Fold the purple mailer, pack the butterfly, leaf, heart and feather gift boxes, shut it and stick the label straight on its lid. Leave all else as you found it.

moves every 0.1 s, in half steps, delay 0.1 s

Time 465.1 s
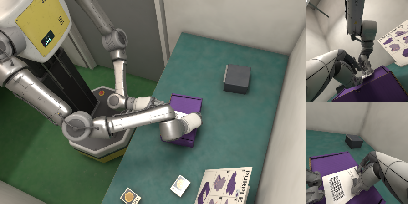C561 R507778373491596528591496542010t517532620i519569622m507547577r489544569e405712343 L479769379580557482443582504017t516467634i526433635m506433635r489457571e417748475

Rt499499502
Ri499503502
Rm500500501r500500501
hold
L502500501
Rt499498502
L502500501
hold
Rm500500501
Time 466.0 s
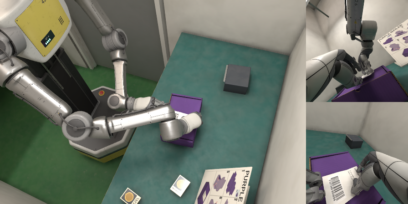C561 R507778373491596528591496542010t517531620i519569622m507547578r489544569e405712343 L480769379580557482443582504017t516466634i526433635m506433635r489457571e417748475

Rr500500501 L497498503t500501500i500498501m500498501
L481488513t500502500i500497501m500497501
L466474527501502503500i500498500m500498500
L475464553502502507500t499504500i500496500m500496500
L491460577503500511500t500501500i499500500m500499500
L503458591504498514500t500503500i500497500m500497500
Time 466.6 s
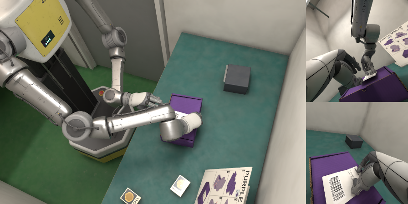C561 R507778373491596528590496542010t517532620i519569622m507547579r489544570e405712343 L475764384578559481440580506022t515469634i526430636m507430635r489457571e415751483

L506458594504498514500t500501500i500499500m500499500e503508583
L506458594502500513500t499504500i500495500m500496500e506502581
R495512503 L507460586502500513500t500501500i500499500m500499500e501500571
R493500502 L504474554t499503500i500497500m500497500e499500542
R491486503 L502490520t500501500i500500499m500499500
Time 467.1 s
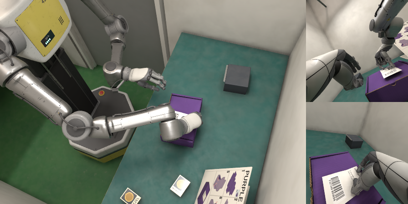C561 R507778373491596528591496542010t517532621i518569622m507547579r489544570e405712343 L475753410569571483429570508030t515472634i526426636m507426635r489457571e415753507

R477482505 Lt499504500i500496500m500496500
R464484508i500501500m500500501r500500501e468504467 Lt500501500i500499500m500499500
R457494512 Lt499503500i500496500m500497500
R461502511 L495498503t500501500i500499500m500499500
R475516507 Lt499504500i500496500m500496500
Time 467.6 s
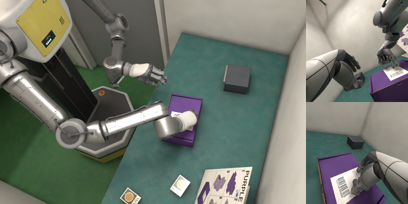C561 R500775375491596528591497542013t516530622i518572624m507547580r489544571e396714335 L475753411569570483430571508036t514475634i526423635m507423636r489457571e415753507

R491522501 Lt499507500i500494500m500494500
R499516502 Lt499508500i500492500m500492500
R497506501 Lt500500499i500501500m500501500
R495494503t500500501 Lt500500499i500499500m500499500
R486480504 Lt500501500
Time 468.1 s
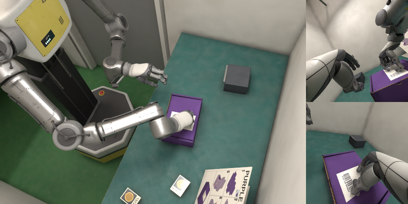C561 R498777375491595528591496542013t516530622i518572623m507547580r489544571e395715335 L475753411569570483430571508047t513481634i526418635m507418636r489457571e415753507

R465480510 Lt499506500i500494500m500494500
R450492514 Lt500501500i500499500m500499500
R459512510 Lt500503500i500497500m500497500
R484524505 Lt499505500i500495500m500495500
R497520503 Lt499508500i500492500m500492500
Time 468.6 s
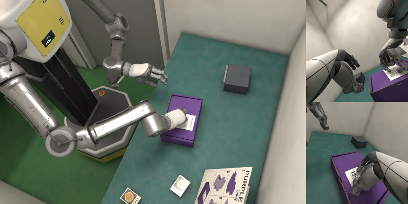C561 R490777377491596528591496542014t516529622i518572623m507547580r489544571e388718331 L475752411569570483430571508054t513484634i526414635m507414636r489457571e414753507

R499504502 Lt500501500i500499500m500500499
R499488502 Lt500501500i500499500m500499500
R498468499t499498501i499503501 Lt500501500i500499500m500499500
R496452492 Lt499506500i500494500m500493500
R493448483i500502500 Lt500501500i500499500m500499500
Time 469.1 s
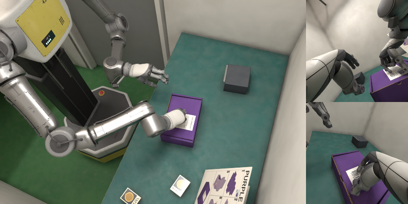C561 R490775377490595528591497542014t516529622i518572624m507547580r489544571e388717330 L476753411569571483430571508063t512489634i526409636m507409635r489457571e415753507

R491450476t500496500i500503500 Lt500503500i500497500m500497500
R491452470t500499500i500501500
R491454468t499496500i499504500 Lt499506500i500494500m500494500
R491454468t500499500i500501500 Lt500501500i500499500m500499500
R489454467t499496500i499504500 Lt499504500i500497500m500497500
